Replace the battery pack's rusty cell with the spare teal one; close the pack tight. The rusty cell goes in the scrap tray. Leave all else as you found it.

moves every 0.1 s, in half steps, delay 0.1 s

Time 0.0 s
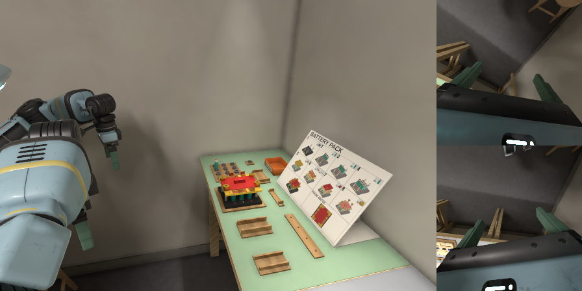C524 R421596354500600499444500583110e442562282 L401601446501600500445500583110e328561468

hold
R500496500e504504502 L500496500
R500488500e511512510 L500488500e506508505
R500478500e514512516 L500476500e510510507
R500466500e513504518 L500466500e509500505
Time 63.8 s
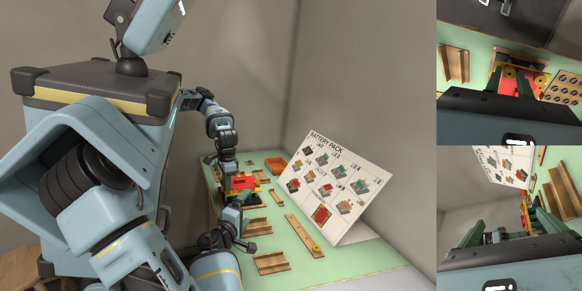C524 R523625412556500583500600500110e497606291 L508636454501600500487500599033e481560524

L500500500500608500500e510486498
L500500500502608501500
L500500500502602501500
L500498500500570500500
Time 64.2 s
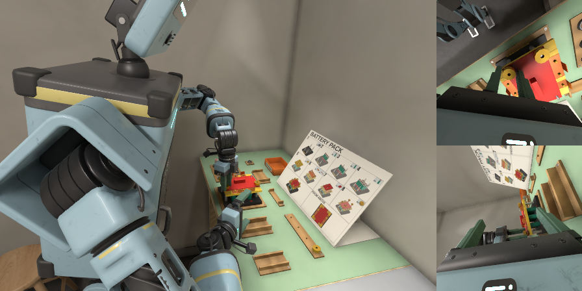C524 R523625412556500583500600500110e497607291 L508636454501600500563499577033e483558524

L500500500500532500483
L500500500500506500500
L500500500500488500500
L500500500500450500500
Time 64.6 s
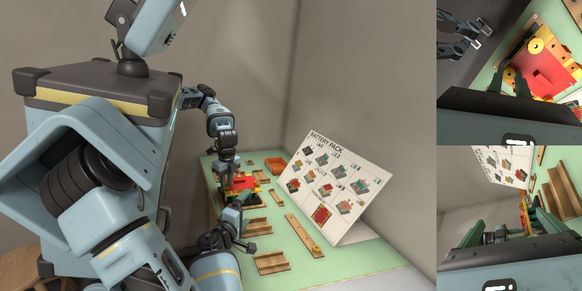C524 R523625412556500583500600500110e497606291 L508636454501600500578499562025e483557523

L500500500500412500500e496506500
L500500500500394500500
L500500500500390500500
L500500500500390500500
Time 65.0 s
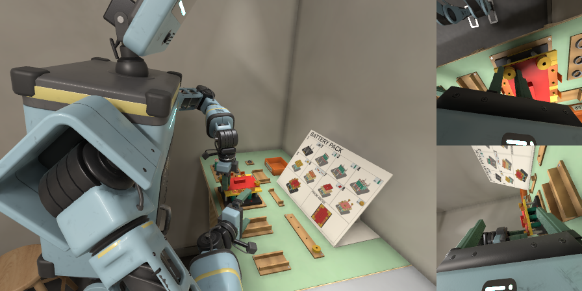C524 R523625412556500583500600500110e497606291 L508636454501600500525500597025e482558523

L500500500498390499500e495508502
L500500500498392499500
L500500500500392500500
L500500500498390499500
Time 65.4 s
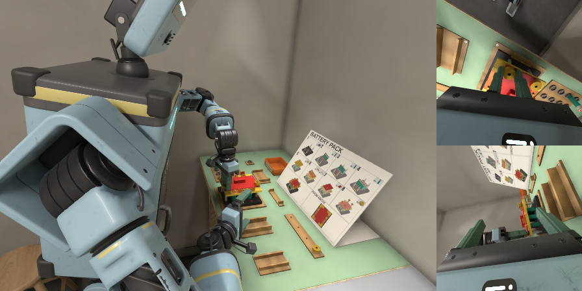C524 R523625412556500583500600500110e497606291 L508636454501600500446500584025e481561524

L500500500498390499500
L501500498498390499500e496508500
L501500498498390499500
L501500498498392499500
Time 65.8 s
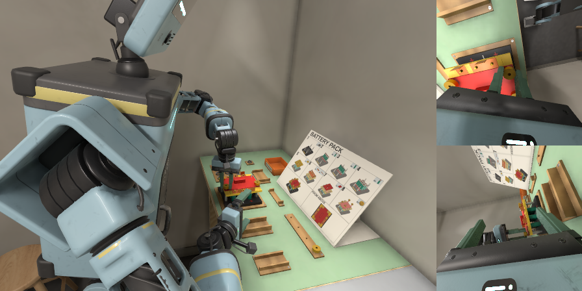C524 R523625412556500583500600500110e497606291 L508636454501600500401501517025e479563524

L501500498498392499500
L501500498498390499500e496508500
L501500498500390500500
L501500498500392500500
